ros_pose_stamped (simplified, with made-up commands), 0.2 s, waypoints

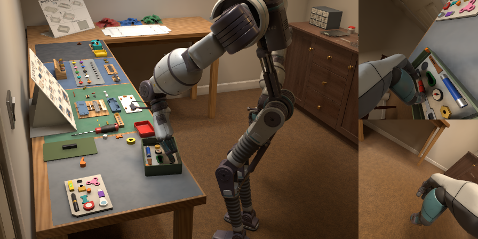R 74 -415 515, 0 -1 -100, 50 -86 1, 60, tips 21 18 153, 30 98 155, 6 98 154. L 135 651 884, -25 -18 -95, 59 -81 0, 31, tips 21 -22 153, 22 -92 155, 9 -54 90. Base. Camera -431 1791 1676, 38 -81 -45, -90 -43 2
right_pose: {position: {x: 0.0742, y: -0.4153, z: 0.5148}, orientation: {x: 0.966, y: 0.260, z: -0.001, w: 0.005}}
right_gripper: {position: 0.0598}
right_thumb: {thumb_x: 0.0215, thumb_y: 0.0179, thumb_z: 0.1531}
right_index: {index_x: 0.0297, index_y: 0.0980, index_z: 0.1547}
right_middle: {middle_x: 0.0059, middle_y: 0.0983, middle_z: 0.1542}
left_pose: {position: {x: 0.1351, y: 0.6506, z: 0.8837}, orientation: {x: 0.938, y: 0.308, z: -0.151, w: 0.049}}
left_gripper: {position: 0.0306}
left_thumb: {thumb_x: 0.0213, thumb_y: -0.0224, thumb_z: 0.1532}
left_index: {index_x: 0.0216, index_y: -0.0924, index_z: 0.1548}
left_middle: {middle_x: 0.0088, middle_y: -0.0542, middle_z: 0.0902}
base: {forward: 0.0000, left: 0.0000, turn_left: 0.000}

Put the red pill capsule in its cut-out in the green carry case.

right_pose: {position: {x: 0.0743, y: -0.4154, z: 0.5149}, orientation: {x: 0.966, y: 0.260, z: -0.001, w: 0.005}}
right_gripper: {position: 0.0600}
right_thumb: {thumb_x: 0.0221, thumb_y: 0.0176, thumb_z: 0.1531}
right_index: {index_x: 0.0297, index_y: 0.0981, index_z: 0.1547}
right_middle: {middle_x: 0.0059, middle_y: 0.0984, middle_z: 0.1543}
left_pose: {position: {x: 0.1327, y: 0.6540, z: 0.8837}, orientation: {x: 0.938, y: 0.308, z: -0.151, w: 0.049}}
left_gripper: {position: 0.0298}
left_thumb: {thumb_x: 0.0216, thumb_y: -0.0227, thumb_z: 0.1532}
left_index: {index_x: 0.0211, index_y: -0.0923, index_z: 0.1548}
left_middle: {middle_x: 0.0088, middle_y: -0.0543, middle_z: 0.0921}
base: {forward: 0.0000, left: 0.0001, turn_left: 0.000}
